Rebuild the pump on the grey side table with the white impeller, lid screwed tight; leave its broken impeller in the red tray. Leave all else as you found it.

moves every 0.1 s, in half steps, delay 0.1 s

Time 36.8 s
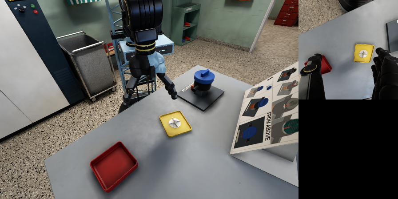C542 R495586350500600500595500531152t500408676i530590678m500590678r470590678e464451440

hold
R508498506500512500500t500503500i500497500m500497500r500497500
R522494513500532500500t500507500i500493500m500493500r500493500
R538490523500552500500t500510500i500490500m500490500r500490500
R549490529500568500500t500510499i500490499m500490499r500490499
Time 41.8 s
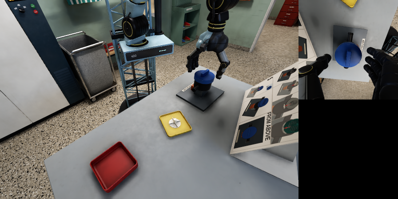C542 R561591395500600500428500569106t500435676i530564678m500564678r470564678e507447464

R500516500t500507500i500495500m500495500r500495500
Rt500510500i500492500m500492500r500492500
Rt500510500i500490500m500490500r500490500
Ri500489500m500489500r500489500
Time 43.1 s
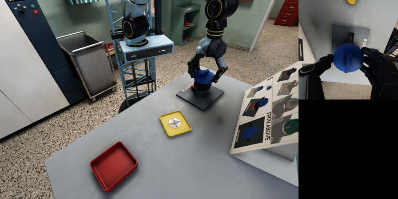C542 R562594395500600500427500569086t500445676i530545677m500555678r470547678e508448463

R498498501500486500500
R498498501500476500500
R498498501500462500500
R498498501500444500500
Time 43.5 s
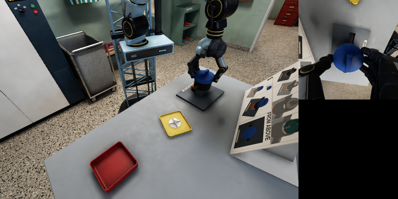C542 R562594395500600500420500560086t500445676i530545678m500554678r470546678e508448462

R497498499500426500500
R496498499498412501500
R496498499500404500500
R497498499500402500500
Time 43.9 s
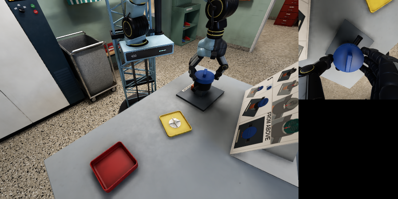C542 R562594395500600500401500512086t500445676i530544678m500554678r470546678e505447460

R497498499500404500500
R497498499500404500500
R497498497500404500500
R497498497500404500500
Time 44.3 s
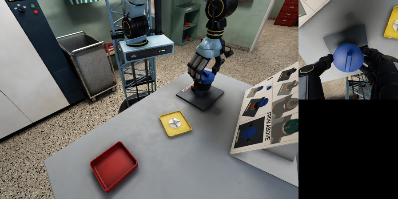C542 R562594395500600500415500448086t500445676i530544678m500554678r470546678e502447457

R497498497500404500500
R497498497500404500500
R497498497500404500500e475502479
R499498496500404500500
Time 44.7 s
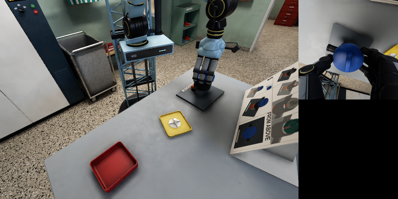C542 R562594395500600500466500406086t500444676i530544678m500554678r470546678e498448454

R499498496500404500500
R499498496500404500500
R499498496500404500500
R499498496500404500500
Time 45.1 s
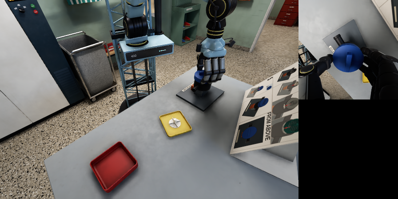C542 R562594395500600500533500405086t500444676i530544678m500554678r470546678e494448450

R499498496500402500500
R499498496500402500500
R499498496500400500500
R501498497500400500500
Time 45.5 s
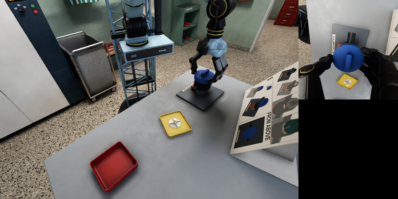C542 R562593395500600500585500447086t500444676i530544678m500554678r470546678e490449447

R501500497500400500500e471510472
R501500497500400500500
R501498497500400500500
R501500497500400500500
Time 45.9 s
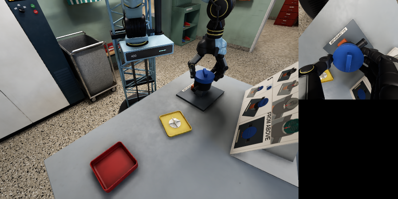C542 R562593395500600500599500515086t500445676i530544678m500554678r470546678e484451441

R499500498500398500500
R499500498500396500500
R500500500500396500500e463520462
R500500500500398500500
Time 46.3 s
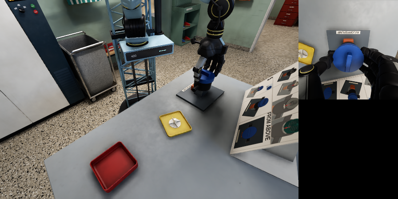C542 R561593395500600500564500577086t500445676i530544678m500554678r470546678e478454435

R500500500500398500500
R500500500500398500500
R500500500500398500500
R500500500500398500500e457534452
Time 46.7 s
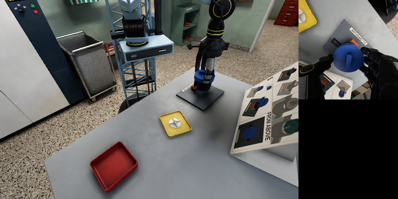C542 R561593395500600500497500600086t500445676i530544678m500554678r470546678e470460426

R500500500500396500500
R498500501500404500500
R498500501500422500500
R498500501500446500500t500519498i500494499m500486499r500492499
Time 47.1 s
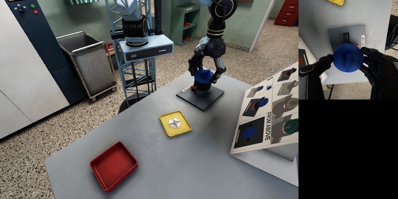C542 R561593395500600500433500574086t500445676i530544678m500554678r470546678e463467417

R498500501500472500500t500503500i500499500m500498500r500499500
Rt500499500i500501500m500501500r500501500
hold
Ri500501500m500501500r500501500
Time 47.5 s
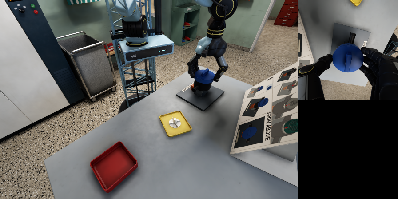C542 R561593395500600500421500561090t500442676i530545678m500555678r470547678e462469415

Rt500501500i500502500m500501500r500501500
Rt500497500i500505500m500504500r500505500
Rt500493500i500512500m500507500r500511500
Rt500489500i500516500m500509500r500514500
Rt500492500m500506500
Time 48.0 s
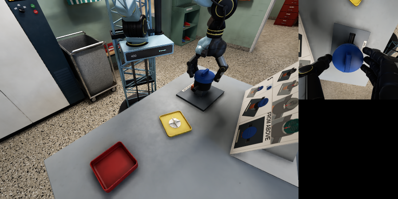C542 R561593395500600500421500561103t500436676i530556678m500562678r470557678e462468415

Rt500498500m500502500
Rt500502500i500502500m500499500r500502500
hold
hold
Rm500499500
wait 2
R500500500500522500500
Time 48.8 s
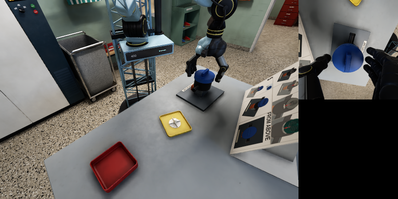C542 R561593395500600500421500561105t500435676i530562678m500563678r470562678e462468415

R501500502500548500500
R501500502500574500500
R503500501499592498500
R500498500500602500500
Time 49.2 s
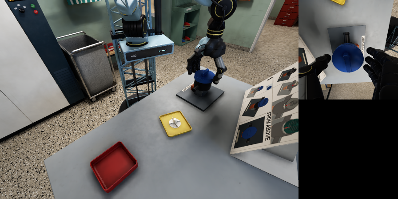C542 R561593395500600500458500591105t500435676i530562678m500563678r470562678e467463422

R500498500500604500500
R502498499500604500500e536472542
R499498498500604500500
R500498500500604500500
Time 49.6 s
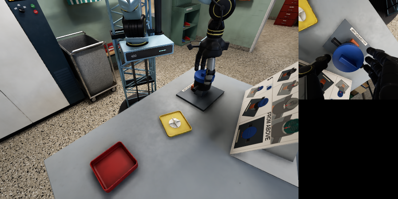C542 R562593395500600500531500595105t500435676i530562678m500563678r470562678e475456431

R500498500500602500500
R502500499500600500500
R499500498500598500500
R500500500500598500500
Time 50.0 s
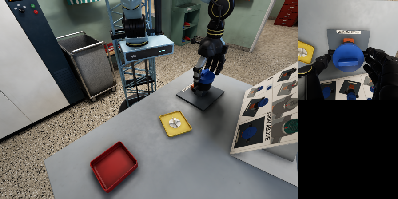C542 R562593395500600500586500551105t500435676i530562678m500563678r470562678e482452439

R500498500500598500500
R500500500500600500500
R500500500500600500500
R500500500500598500500e522492520
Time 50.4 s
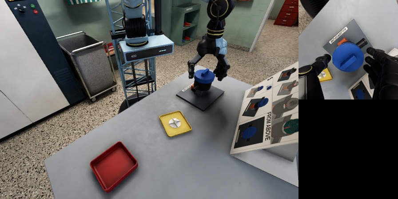C542 R562593395500600500598500482105t500435676i530562678m500563678r470562678e488450445

R500498500500596500500
R497500499500594500500
R500500500500594500500
R500500500500596500500
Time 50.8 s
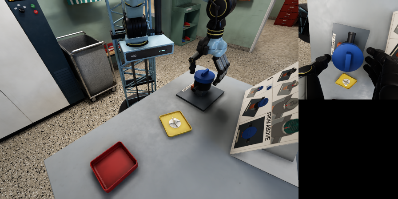C542 R562593395500600500565500424105t500435676i530562678m500563678r470562678e492449449

R499498498500596500500
R498498501500594500500
R498500501500594500500
R498500501500596500500
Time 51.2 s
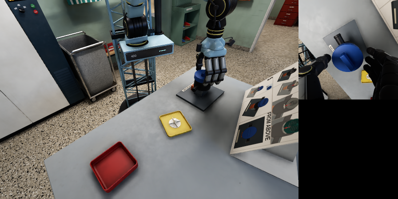C542 R561593395500600500503500400105t500435676i530562678m500563678r470562678e496448453

R500500500500596500500
R500498500498596501500
R500500500500594500500e513498512
R498500501500594500500
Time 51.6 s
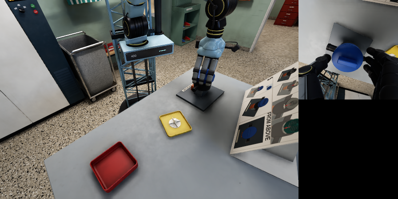C542 R562593395500600500439500421105t500435676i530562678m500563678r470562678e500447456

R497500499500596500500
R501500502500596500500
R501500502500596500500
R498500501500594500500
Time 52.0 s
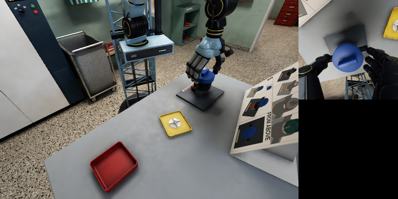C542 R561593395500600500402500478105t500435676i530562678m500563678r470562678e503447459

R500500500500594500500
R501500502500596500500
R500500500500594500500
R500498500500580500500
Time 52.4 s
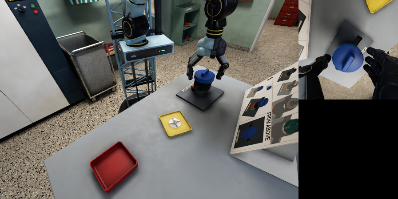C542 R561593395500600500410500544105t500435676i530562678m500563678r470562678e507447462

R500500500500564500500t500502500i500498500m500498500r500498500
R501500502500538500500t500505500i500495500m500495500r500495500
Rt500508500i500491500m500492500r500491500
Rt500511500i500489500m500490500r500489500
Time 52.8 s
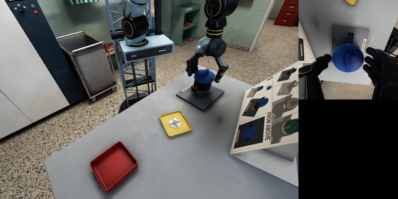C542 R561593395500600500428500569097t500439676i530558678m500558678r470558678e508447464

Rt500509500i500489500m500489500r500489500
Rt500495500i500495500m500500501r500495500
Ri500495500r500495500
Rt500507500m500495500
Rt500522499i500490499m500487499r500490499
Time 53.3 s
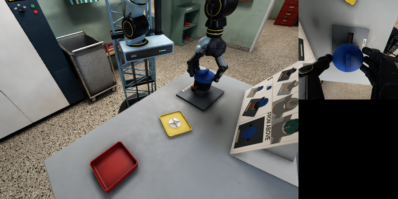C542 R561593395500600500428500569095t500438676i530548678m500556679r470548678e508447464

Rt500532496i500486498m500482498r500486498
Rm500482498r500486498
Rt500531495i500485498m500479498r500483498
hold
Ri500486498r500484498
hold
R500500500500498500500
R500498500500480500500e491500493
